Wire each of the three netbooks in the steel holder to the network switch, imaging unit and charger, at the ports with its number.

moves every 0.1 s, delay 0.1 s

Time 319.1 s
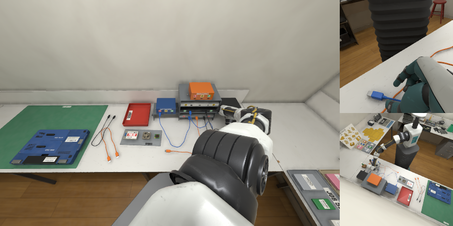C548 R599674331534577447416500446016t515525625i515568625m507544574r490540566l478539559e581587315 E450548

hold
R498497498
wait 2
R497496498
R497496497
hold
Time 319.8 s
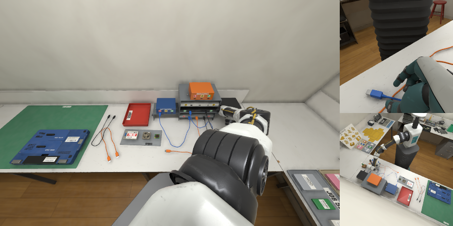C548 R599674331534578447416500445016t515525625i515568625m507544574r490540566l478539559e581587315 E450548

hold
hold
R502502492500499500500
R506507485500498500500
R508511481500497500500
R508511482
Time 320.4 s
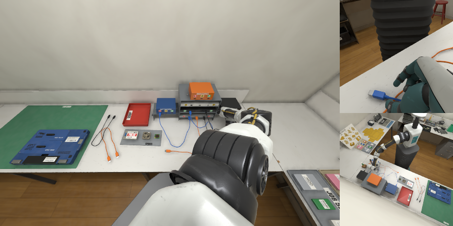C548 R601677327535577447417500444016t515525625i515568625m507544574r490540566l478539559e582588313 E450548

R506510485500498500500
R504509489
R501507494
R499505496
hold
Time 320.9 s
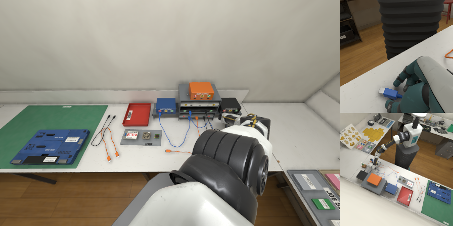C548 R604682322536578448418499442016t515525625i515568625m507544574r490540566l478539559e581593310 E450548

hold
R498498498
hold
Rt499505500i500495500
hold
Rt499506500i500495500
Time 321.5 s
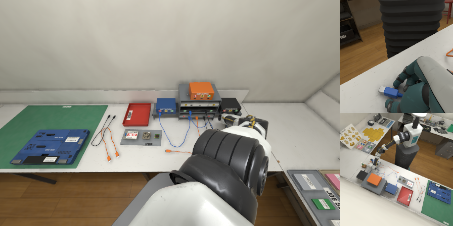C548 R604683322536578448419500442012t516527625i515565626m507544574r490540566l478539559e580595310 E450548

Rt499506500i500494500
Rt499506500i501495500
Rt499506500i501494500
Rt499507499
Rt499507498i501494498
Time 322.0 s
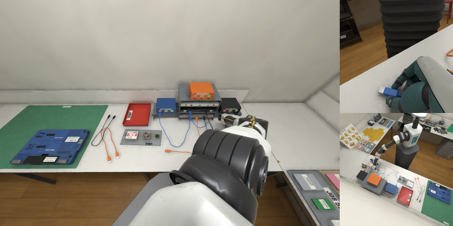C548 R604683322536578448419500442005t516532626i516560626m507544574r490540566l478539559e580595310 E450548

Rt500511496i502489496m500500497r500500497l501500498
Rt500515494i503485494
Ri502486495m500500497r500500497l501500497
R498494498t499511497i501490497m500500497r500500497
R498492498t499507498i500494498m500500497r500500497l500500498
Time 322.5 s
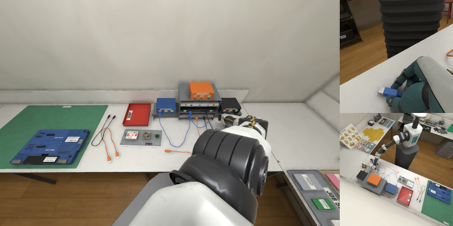C548 R604683322536578448418499442002t517534624i516558626m507544571r490540563l479539557e580595310 E450548

R498492499m500500497r500500497l500500498
Rt501507498m500500497l500500498
Rm500500497r500501498l500501498
hold
R498496498500501499500t501509498i501492497l500501499
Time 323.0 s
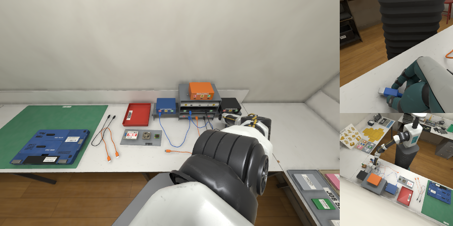C548 R604682322536578448418499442003t516533624i516559626m507544566r490541559l479540553e581592310 E450548

R494492498498502497500t501510497i502490496m500501498r499501499l500501499
R490486498496504495500t501511497r499501498l500501498
R482479498493507492500
R477474497491510488500i501490497m500500499r500501498
R471474497490511487500
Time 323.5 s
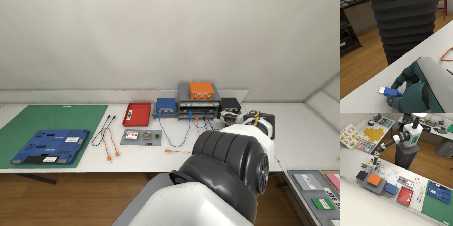C548 R598675321539568438414504450003t516534625i516559625m507545564r490542557l478542551e584586312 E450548

R469476496490511486500t502513496i502487496r500502499
R467478496491511486500t501510497i501489497m500500499
R466480497491512486500
R464484497492513486500
R462487496492513486500t501512497i502488496
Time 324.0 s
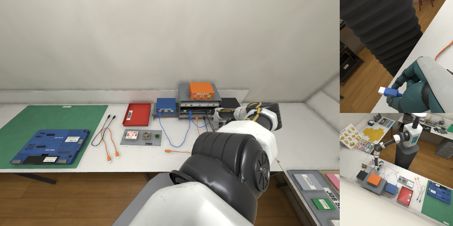C548 R584665319540549422408517464003t516534625i516559626m507545563r490543556l478542551e585580315 E450548

R460490495493512485500t501510497i502489496
R460492495494512485500
R459494496495513485500
R458496497495513485500
R457497498496513485500
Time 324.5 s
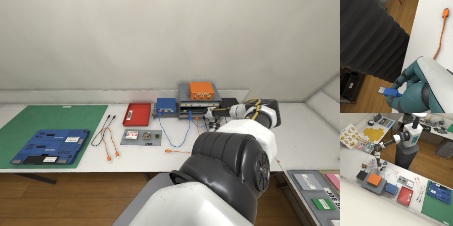C548 R564661317532530410410538481003t516533625i516558625m507545562r490543556l478542551e584578317 E450548

R457498499497513484500
R458498500499513484500t502512496
R458499501500513484500t501511497i501490497
R459499502501513484500t501512496i501489496
R460499503502513484500t501511497i502490497
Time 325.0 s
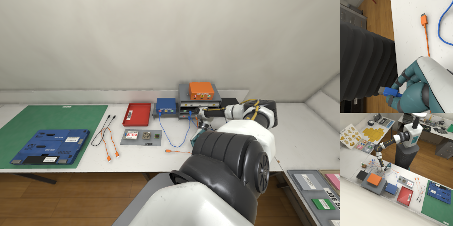C548 R542661316518520404421562498003t517534624i516559626m507545562r490543556l478542551e583579318 E450548

R461499503503513485500t501510497
R463499503503513485500
R463499503503514485500
R465499503503514485500i501489496
R466499503504515486500
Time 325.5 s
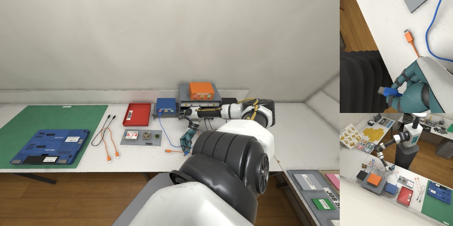C548 R523661318501522402442580517003t517534624i516559626m507545562r490543556l478542551e582579319 E450548

R468499503504515486500
R469498504505515486500
R470498505505516487500
R471498506505516489500
R472498507506516490500
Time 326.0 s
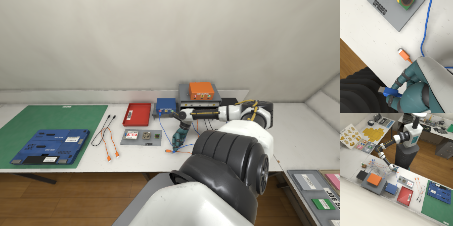C548 R506661321481531407469588536003t517534624i516559625m507545562r490543556l478542551e582581319 E450548

R472497509507517490500
R473496510507517491500
R475495511507518492500
R476494513508518493500
R478494515509518494500
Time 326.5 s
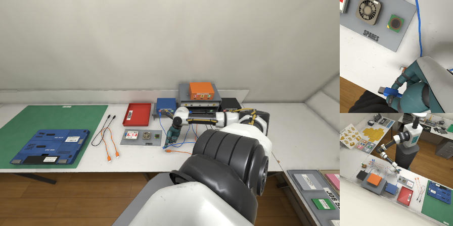C548 R493660327462546420496586552003t517534624i516559625m507545562r490543556l478542551e581589315 E450548

R480494516510517495500
R483494517510517496500
R485494517510517496500t501512497i502489496
R489495518510518495500t501510497i502490497
R491495519510517495500t501512496i502489496
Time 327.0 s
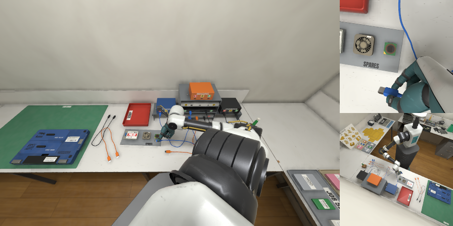C548 R484658337445562444521575563003t517534625i516559625m507545562r490543556l478542551e577601308 E450548

R494495519509517495500t501514495i502486495
R496495519509517495500t501516495i502484494
R499496519509517495500t501518494i503482493
R501496519509517495500t502520493i504480492
R504497519509518494500t501517494i503482493
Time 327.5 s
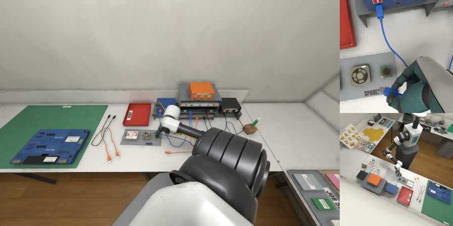C548 R482657348438574473546562564002t517534624i516559625m507545562r490543556l478542551e567615299 E450548

R504497517508517495500t502519493i503479491
R502498511505511497500t502521492i502477490
Rt503518494i502480492
Rt503511497i498487495
Rt503509497i498489496
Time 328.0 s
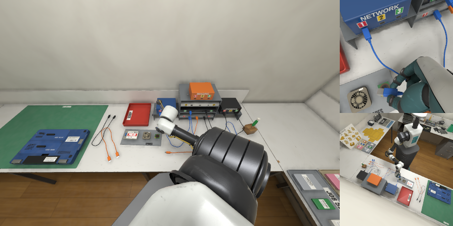C548 R484656355439579492561553558003t516534624i518558626m507545562r490543556l478542551e560622294 E450548

hold
Ri501490497
R499500500
hold
R500500500
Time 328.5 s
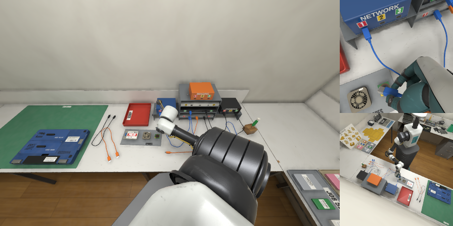C548 R484657355439579491561553558003t518534624i516559626m507545562r490543556l478542551e559622294 E450548

hold
hold
hold
R502499507503507497500
R506498514507514495500
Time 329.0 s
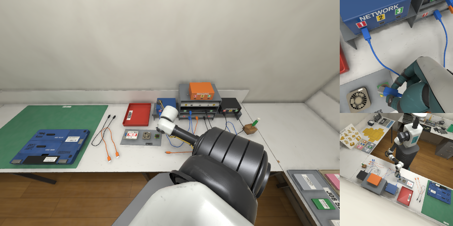C548 R484657355440579492562553558003t518534624i516559626m507545562r490543556l478542551e560622294 E450548

R508498518509518493500t501511497i501488495
R510499517509517493500t501513496i502486494
R511500517508517493500t501516495i502484494
R512500517508517492500t501514496i502487495
R511500517509517492500t501511497i502489497
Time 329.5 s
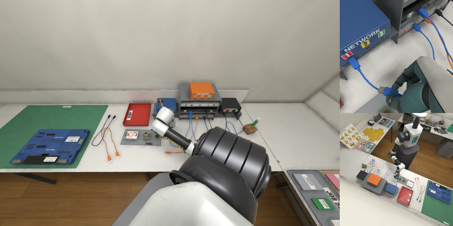C548 R490657366451585520582537543003t518534624i516558625m507545562r490543556l478542551e549628290 E450548

R511501516509517492500i502488496
R511502516509517492500t501510497i502489496
R511502516508516491500t500510497
R510503516508516491500
R510503515509517491500
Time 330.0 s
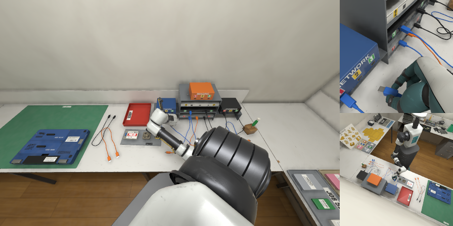C548 R497658375473586544596519521003t517534624i516559625m507545562r490543556l478542551e537631289 E450548

R509504514509517491500
R509504513509516492500
R507504511507513493500
R506503508506510495500
R504501505504507496500
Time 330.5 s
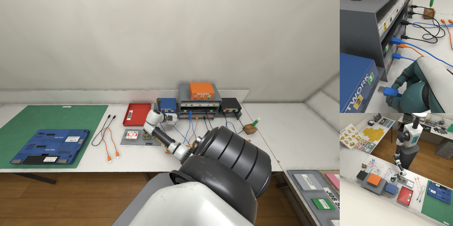C548 R503661383499580560600504497003t517534624i516559625m507545562r490543556l478542551e527631292 E450548

R502500503503505497500
R501499501501503499500
R500499499
hold
hold
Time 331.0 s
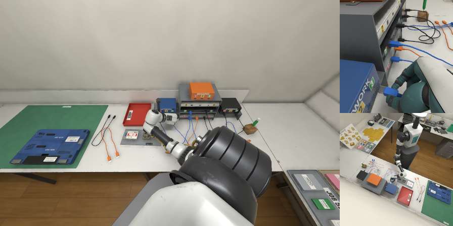C548 R504661384505578562600502490003t517534624i516559625m507545562r490543556l478542551e524630294 E450548

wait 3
R500498499
hold
hold
R501498501498497499500
R502498504497494499500
R502498505497495500500
R501498505
R500498504
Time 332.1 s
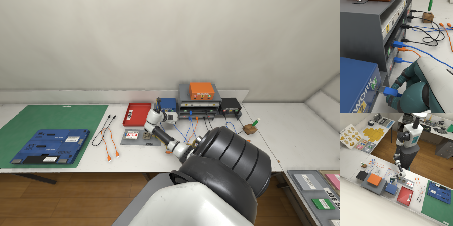C548 R505661386502580559600501496003t517534624i516559625m507545562r490543556l478542551e526630295 E450548

R499498504
R499498503
R499498503
R500498503501501500500t501512497i502487496
Rt502515496i503485495
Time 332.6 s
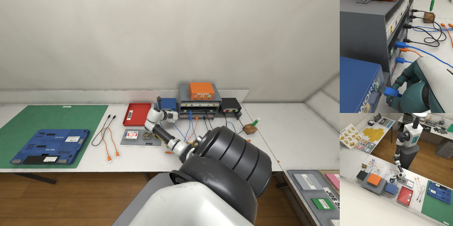C548 R505661388502581559600501496003t516533624i516558625m507545562r490543556l478542551e525629297 E450548

Rt502517494i503483493
Rt503520493i503481492
R499499502t504523491i504478490
R499499499500499500500
R499499496
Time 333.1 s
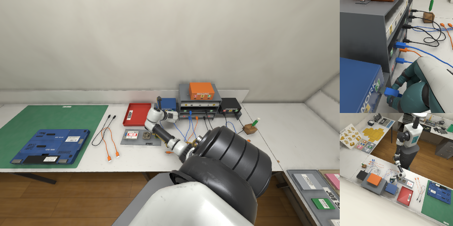C548 R505661388502581559600501495003t516534624i516558625m507545562r490543556l478542551e525629297 E450548

R499499494500499500500
R499498493t502516495i503485494
Rt501510497i502490497
R500498497
hold
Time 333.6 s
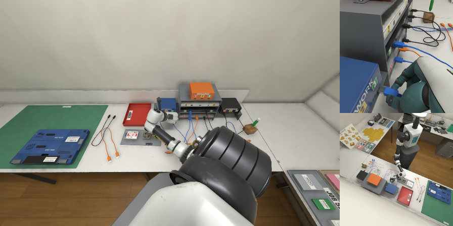C548 R505661385501581559600501496003t517534625i516558625m507545562r490543556l478542551e526630294 E450548

hold
R498499500504499498500
R498500501507498496500
R498500501
R499498502
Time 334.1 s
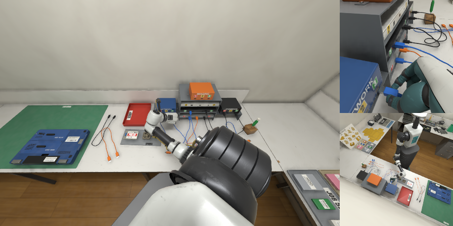C548 R505662386503578563600499498003t517534624i516559626m507545562r490543556l478542551e525630293 E450548

R499498502501500500500
R500499503
R500499503
R500498503500501500500
hold
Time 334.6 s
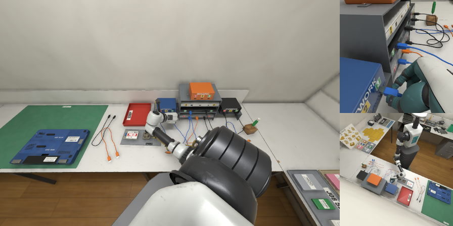C548 R505662388503576564600498498003t517534624i516559626m507545562r490543556l478542551e525630294 E450548

hold
Rt501512497i502486495
Rt501509497i501488496
Rt501512496i501486495
R498499501501502500500t502519493i503480492m500500501
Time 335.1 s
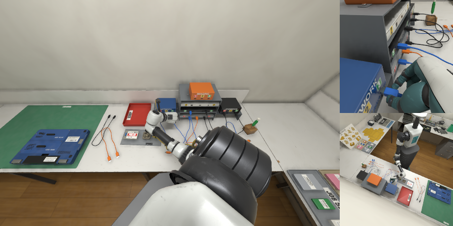C548 R505662388504577564600498497003t517533625i516558625m507545562r490543556l478542551e525630294 E450548

R497499503503505500500t503521492i504479491
R495499504504507500500t503523491i505477489
R496499505504508499500t504527488i506472486
R496499505504508499500t504531486i507469483
R496499506505507499500t505535483i508465480m500500499
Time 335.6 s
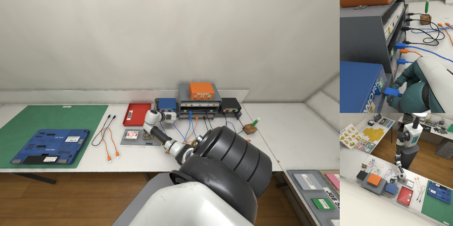C548 R504662390511573567599497487002t516535624i516558625m507545563r490543556l478542551e518629297 E450548

R496499508505505500500t506538480i509461476
R497499509504504500500t507541476i510458472
R497498509504503500500
R497499508503502500500t509537479i511455470
Rt509534481i511453469
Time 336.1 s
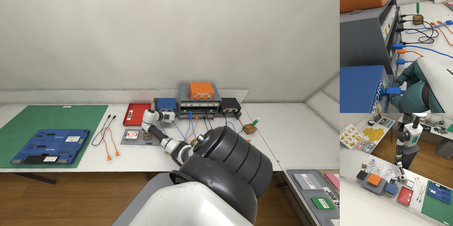C548 R503662392517569570598498478000t514540622i515562626m507545562r490543556l478542551e515628300 E450548

hold
hold
R500498504499495500500t509530484i510455474
R502498502496491500500t509525488i509459478
R504497501494488501500t509523490i508461481
